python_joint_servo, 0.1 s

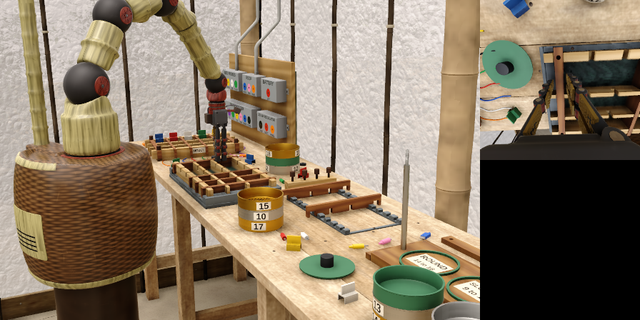R joints -13 33 34 74 0 39 -144, 656 142 74, -1 -1 -100, -39 -92 1, 29. Torso joints 306. Base. Camera -814 -1468 605, 68 69 -25, 71 -71 -3
arm.servo_j([-0.223, 0.579, 0.593, 1.293, -0.005, 0.676, -2.517])
arm.gripper.move(0.029)
torso.move(0.306)
base.move(0.000, 0.000, 0.000)

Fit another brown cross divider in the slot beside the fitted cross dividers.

arm.servo_j([-0.177, 0.488, 0.584, 1.350, 0.003, 0.714, -2.482])
arm.gripper.move(0.026)
